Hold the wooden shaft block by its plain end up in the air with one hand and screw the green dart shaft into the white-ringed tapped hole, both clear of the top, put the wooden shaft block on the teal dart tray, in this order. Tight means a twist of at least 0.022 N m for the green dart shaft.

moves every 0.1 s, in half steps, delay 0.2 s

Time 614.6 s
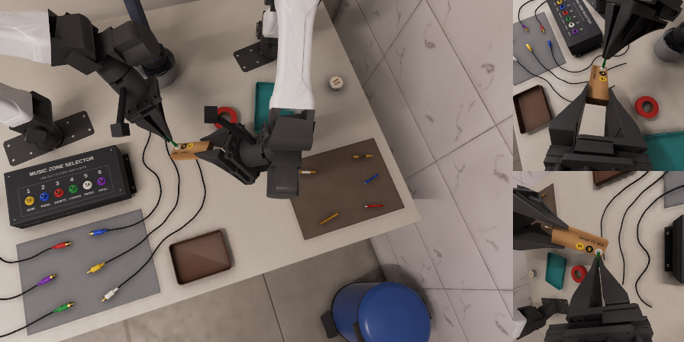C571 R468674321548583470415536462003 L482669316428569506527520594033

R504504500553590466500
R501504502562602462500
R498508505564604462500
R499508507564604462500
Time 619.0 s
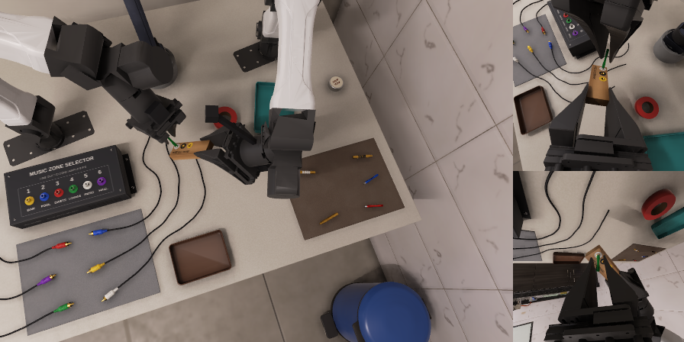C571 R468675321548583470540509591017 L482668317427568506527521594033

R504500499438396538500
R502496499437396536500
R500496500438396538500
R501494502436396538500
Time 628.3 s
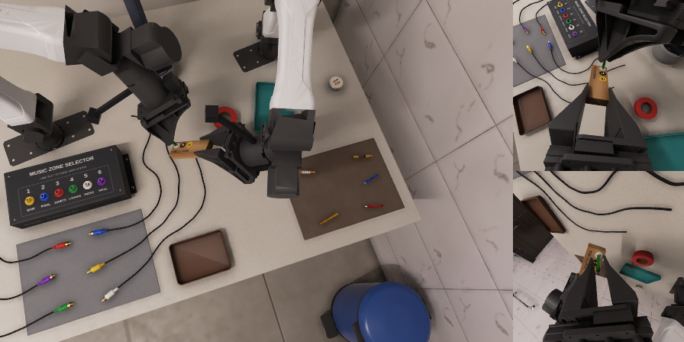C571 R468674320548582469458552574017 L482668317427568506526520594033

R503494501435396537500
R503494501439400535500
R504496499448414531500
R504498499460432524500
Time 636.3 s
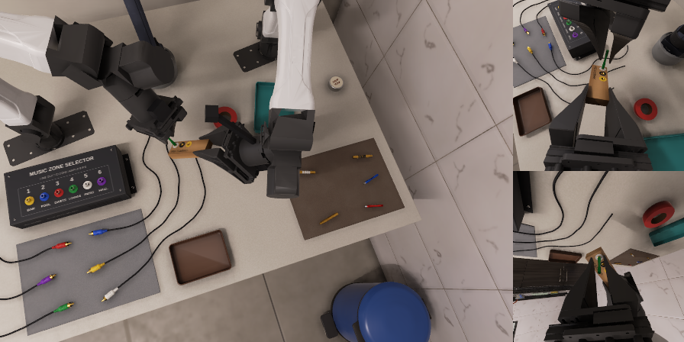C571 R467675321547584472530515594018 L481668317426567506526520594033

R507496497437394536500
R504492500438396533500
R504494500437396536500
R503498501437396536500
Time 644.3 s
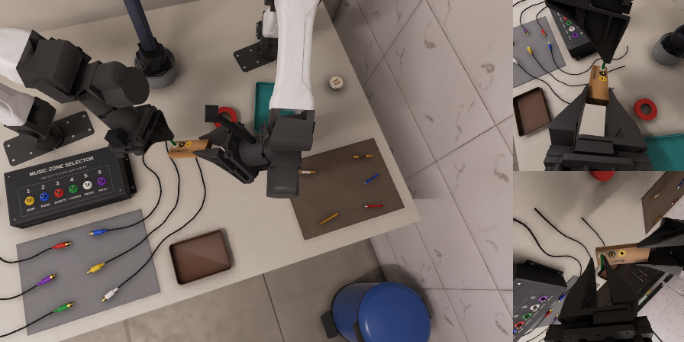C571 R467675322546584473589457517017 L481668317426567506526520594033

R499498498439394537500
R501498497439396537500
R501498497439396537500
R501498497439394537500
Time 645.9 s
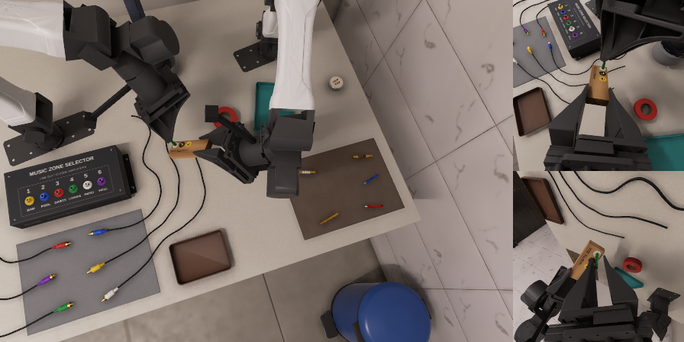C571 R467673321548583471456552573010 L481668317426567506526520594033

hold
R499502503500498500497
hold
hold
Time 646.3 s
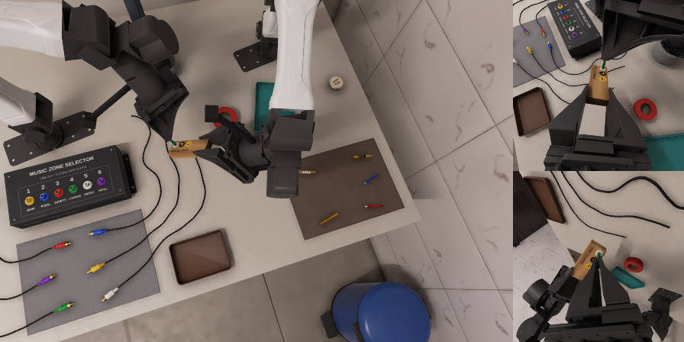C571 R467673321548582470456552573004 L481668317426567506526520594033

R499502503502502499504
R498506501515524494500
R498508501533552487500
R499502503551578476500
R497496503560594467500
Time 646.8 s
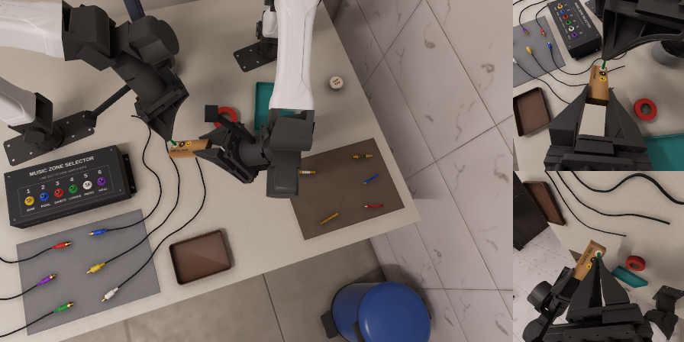C571 R467673321548583470471547583004 L481668317426567507527520594033

R495498504561600465500
R493500505563604464500
R495500504563604464500
R498498505563604464500
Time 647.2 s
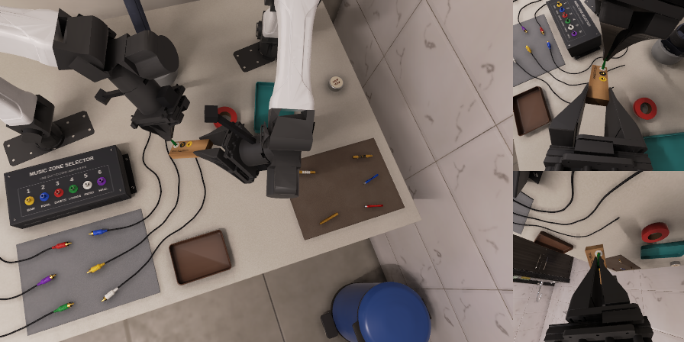C571 R467674321548583472539509592004 L482668317427568507527520594033

R498498505561604465500
R498496505561604465500
R499496503561604463500
R501496502559600466500
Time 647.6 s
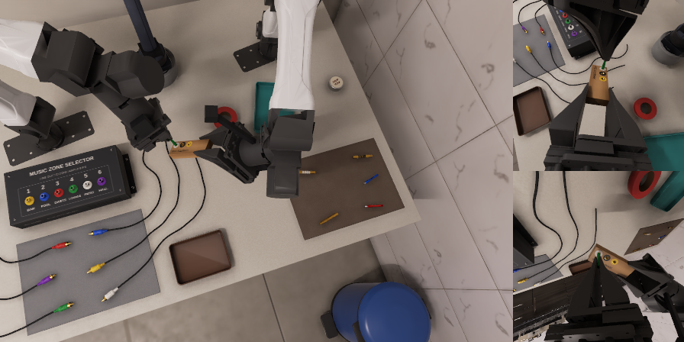C571 R467674322547584473585464538004 L482668317427568507527520594033

R501496502552588469500
R501496502540570476500
R500496500524544484500
hold
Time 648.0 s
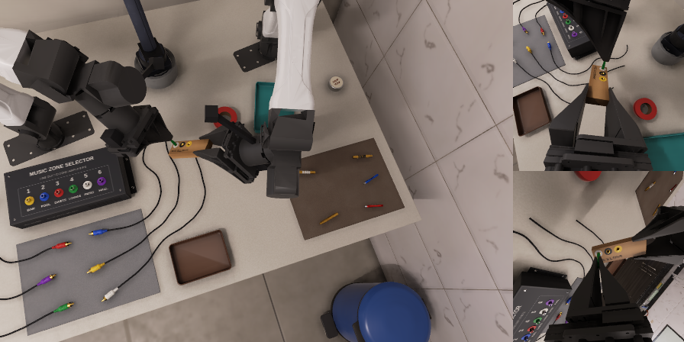C571 R468674322548584473579446472004 L481668317426567506526520594033

R499496498502506495500
hold
hold
R500500500500500500500
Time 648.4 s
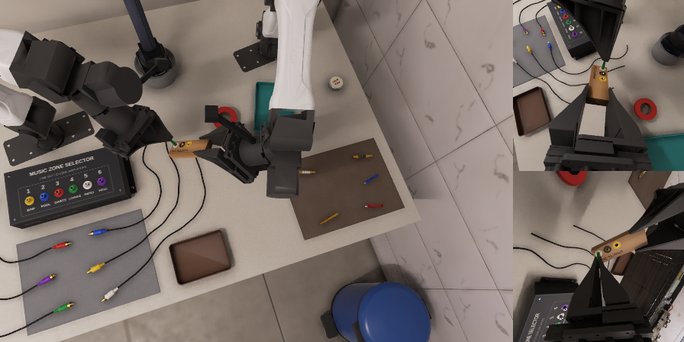C571 R468674322548584473576445464004 L481668317426567506526520594033

hold
hold
hold
R500500500500500500514
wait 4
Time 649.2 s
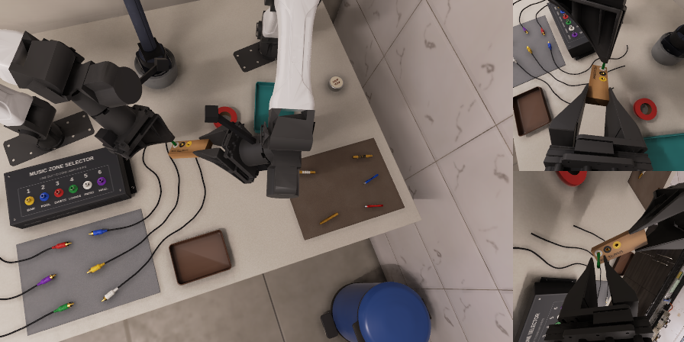C571 R468674322548584473576445464018 L481668317426567506526520594033

hold
R491482504499502498512 L503504497502498499506
R480464508
R464448506499500498500
R454444499 L504504500499500498500
R441464482499498498500 L517504515493506492500
R435490468501498502500 L533504534486516486500
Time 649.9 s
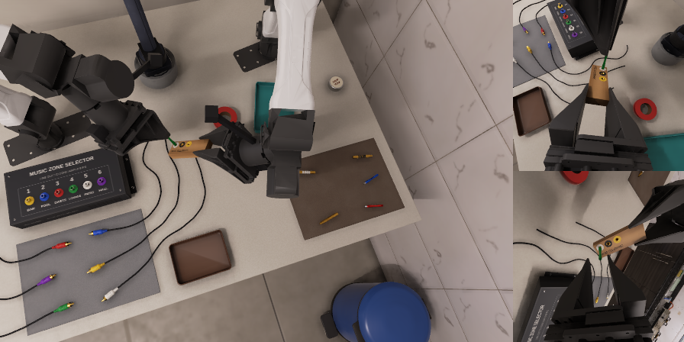C571 R463669323547584473576446464030 L481668317426567506526520594034

R438502462 L547502554479528478500
R442510469 L556498566474536474500
R450512477 L572498577470546469500
R458512487 L584502587469554465500
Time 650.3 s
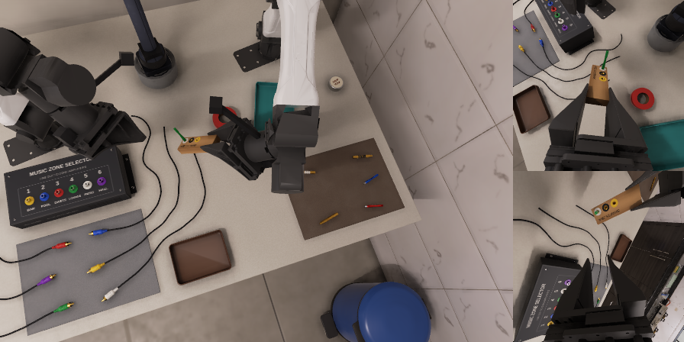C571 R452665316548583472575444464030 L488670323435575509541525588034

R471510497 L591506593473560464500
L590508596477564464500
L586508593482564466500
L579506589487562468500
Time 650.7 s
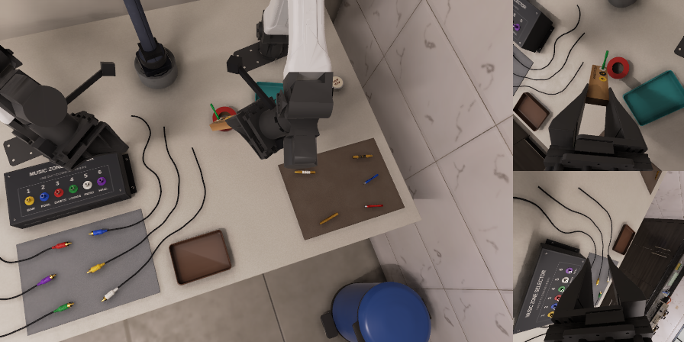C571 R446665313548583472575445465030 L503671339458590512575526560034

L569506582493558473500
R491508506 L562506574497554475500
L554504560500544478500
L546504551502538482500
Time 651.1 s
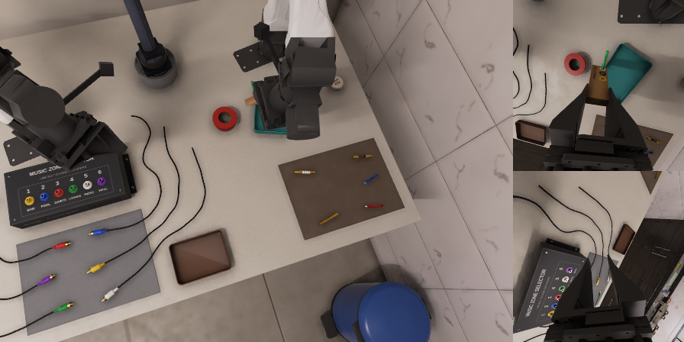C571 R446665313548583472575445465030 L518673354483597517597513522034

L536504542503530486500
L527502536503524490500
L518500523501516493500
hold
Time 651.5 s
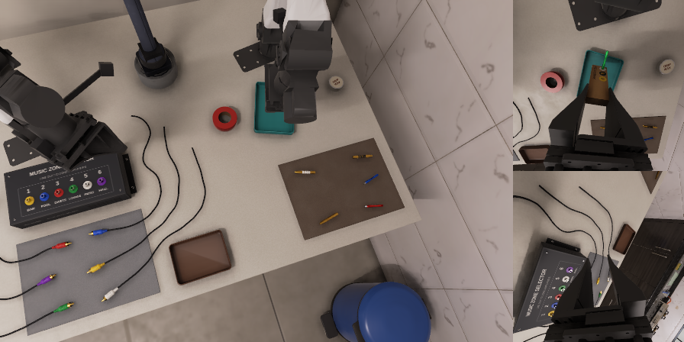C571 R446665313548583472576445465030 L526675362498598519600502500034

hold
hold
L500510506499500498509
L499522503497498497500
L499532503
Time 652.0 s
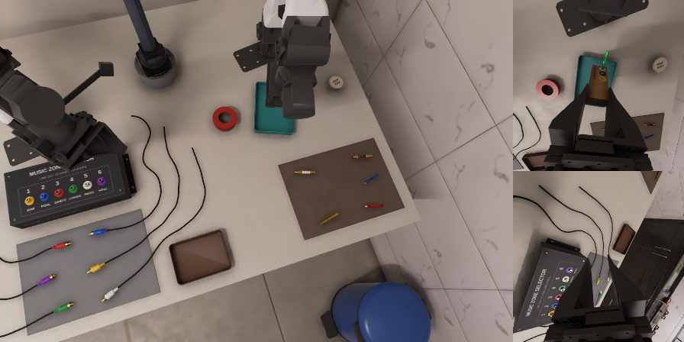C571 R446665313548583472576445465030 L527675364500598520600501496034

L501532502499500498500
L501530502501500497500
L502526499
L500522485
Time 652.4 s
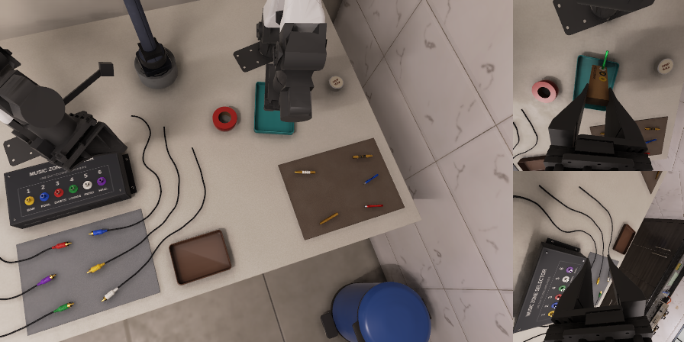C571 R446665313548583472576445465030 L527680364500598519600500497034

L500518468502500499500
L499520455
L496526448497500499500
L498534445
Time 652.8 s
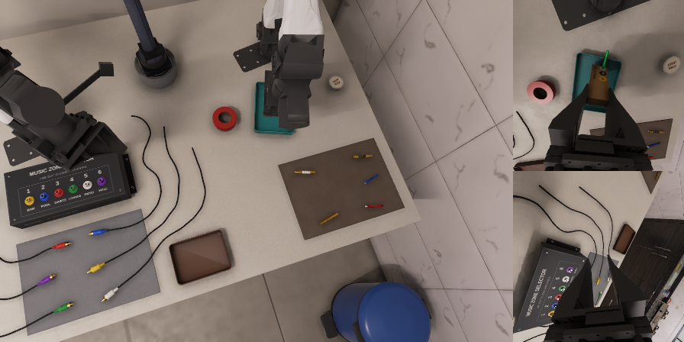C571 R446665313548583472576445465030 L526684361500598520600501497034

L498542447
L498548458497500499500
L495550472
L496548480
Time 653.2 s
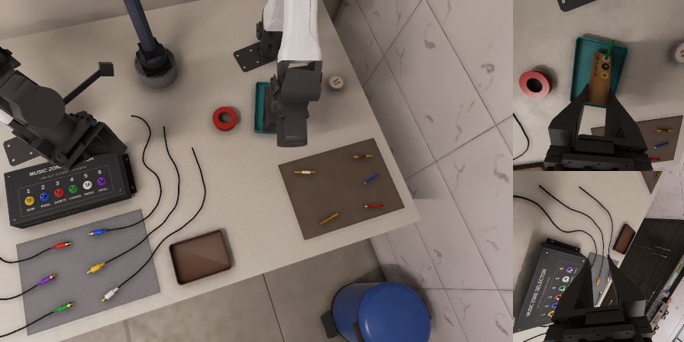C571 R446665313548583472576445465030 L526690353500598521600500497034

L499546486500500500500
L498542494
L497534499
L498526501
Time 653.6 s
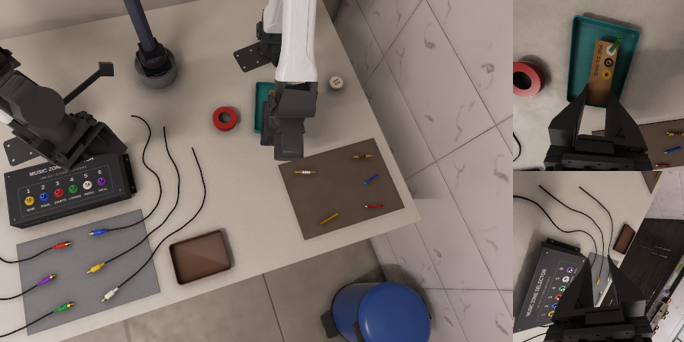C571 R446665313548583472576445464030 L526697350500598520600501497034

L500520500
hold
L499512503
hold
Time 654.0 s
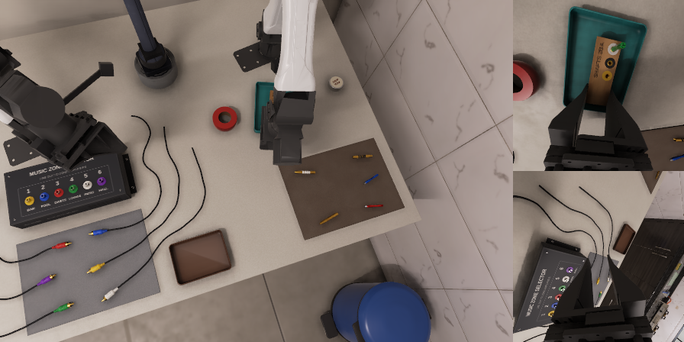C571 R446665313548583472576445464030 L526700350500598520600500497034

hold
hold
L500510500500500500512
hold
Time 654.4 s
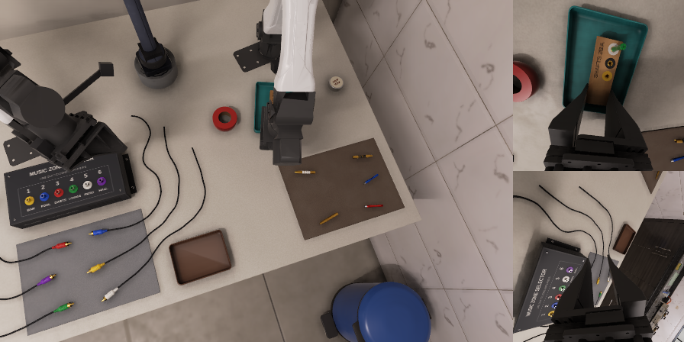C571 R446665313548583472576445464030 L526700350500598520600500497034

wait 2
L499494503
L500466500500500500500
L501438497497500499500
L498414490
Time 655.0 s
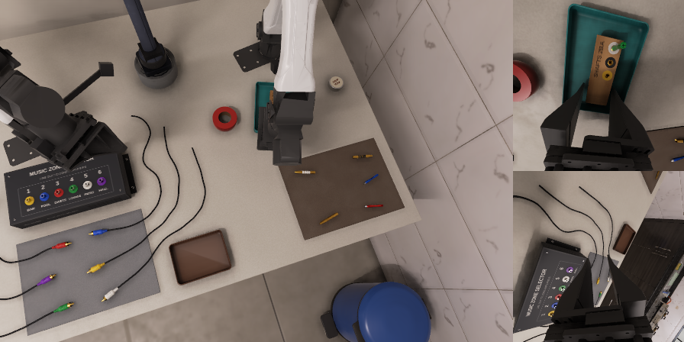C571 R446665313548583472576445464030 L526700350500598521600500497046

L498408490
L499412492
L499424496
L499438496
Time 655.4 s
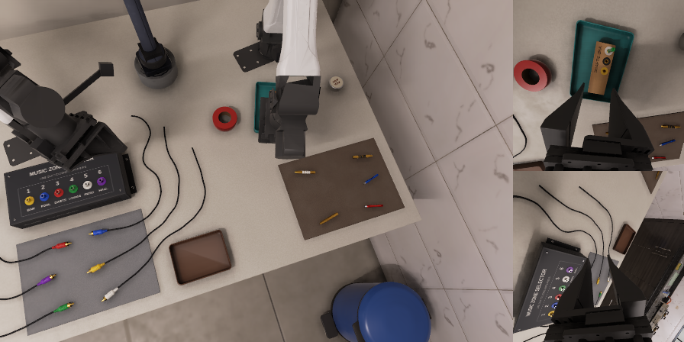C571 R446665313548583472576445464030 L526686350500598520600500496046

L499454496
L499470496
hold
hold
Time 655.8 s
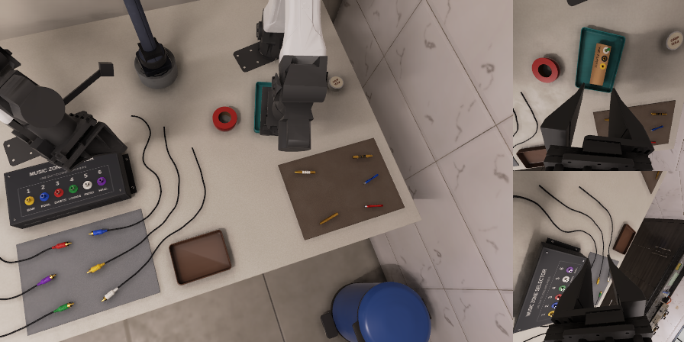C571 R446665313548583472576445464030 L526677349500598520600500496046

hold
L499488498
hold
hold
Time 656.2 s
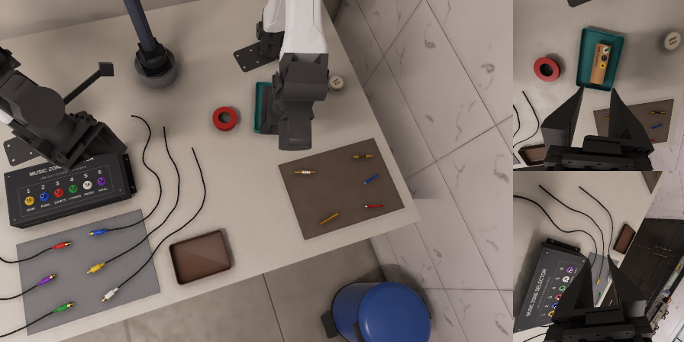C571 R446665313548583472576445464030 L526676349500598520600500496046

hold
hold
hold
hold
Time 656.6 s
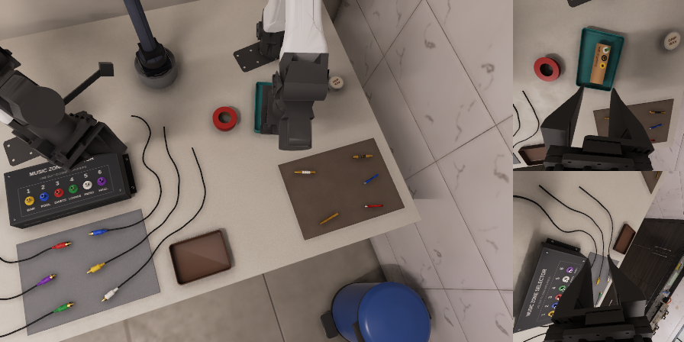C571 R446665313548583472576445464030 L526676349500598520600500496046

hold
hold
hold
hold
hold
hold
hold
hold
hold
hold
hold
hold
hold
hold
hold
hold
hold
hold
hold
hold
hold
hold
hold
hold
hold
hold
hold
hold
hold
hold
hold
hold
hold
hold
hold
hold
hold
hold
hold
hold
hold
hold
hold
hold
hold
hold
hold
hold
hold
hold
hold
hold
hold
hold
hold
hold
hold
hold
hold
hold
hold
hold
R493506505
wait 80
done
